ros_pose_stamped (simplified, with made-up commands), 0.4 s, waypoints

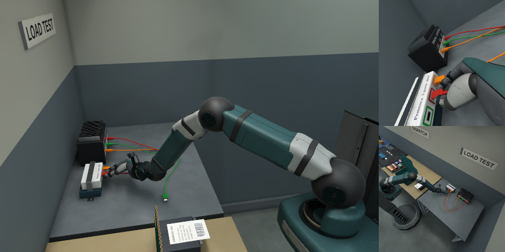R 549 -606 56, 92 -24 -31, -30 -93 -19, 3, tips 9 34 124, 16 59 126, 7 46 62. Base. Camera 580 384 705, -32 -84 -43, -93 36 0
pose: {position: {x: 0.5494, y: -0.6064, z: 0.0564}, orientation: {x: 0.788, y: -0.183, z: 0.588, w: 0.013}}
gripper: {position: 0.0030}
thumb: {thumb_x: 0.0092, thumb_y: 0.0345, thumb_z: 0.1239}
index: {index_x: 0.0159, index_y: 0.0594, index_z: 0.1263}
middle: {middle_x: 0.0069, middle_y: 0.0455, middle_z: 0.0623}
base: {forward: 0.0000, left: 0.0000, turn_left: 0.000}

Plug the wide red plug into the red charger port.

pose: {position: {x: 0.5537, y: -0.6065, z: 0.0533}, orientation: {x: 0.788, y: -0.182, z: 0.588, w: 0.015}}
gripper: {position: 0.0000}
thumb: {thumb_x: 0.0187, thumb_y: 0.0691, thumb_z: 0.1081}
index: {index_x: 0.0226, index_y: 0.0243, index_z: 0.1082}
